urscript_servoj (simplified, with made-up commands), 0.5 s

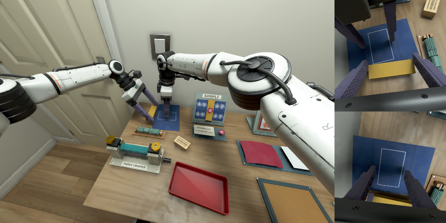R joints 100 -12 -126 33 -52 79 132, 589 12 40, 0 0 -100, -100 5 0, 66. L joints 90 28 -99 60 129 -70 104, 573 84 49, -9 -57 -82, -99 16 0, 103. Torso joints 300. Base. Head 1 44. Camera 152 2 453, 72 2 -69, 2 -100 0
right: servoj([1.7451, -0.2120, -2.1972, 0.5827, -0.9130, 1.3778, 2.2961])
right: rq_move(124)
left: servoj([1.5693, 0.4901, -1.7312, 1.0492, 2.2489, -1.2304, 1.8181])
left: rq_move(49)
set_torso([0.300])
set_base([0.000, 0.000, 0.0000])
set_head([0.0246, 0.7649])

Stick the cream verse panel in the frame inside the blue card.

right: servoj([1.6687, -0.2046, -2.1118, 0.5783, -1.0391, 1.3602, 2.3219])
left: servoj([1.5667, 0.4898, -1.7318, 1.0490, 2.2482, -1.2280, 1.8167])
left: rq_move(60)
set_torso([0.302])
set_head([0.0229, 0.7647])
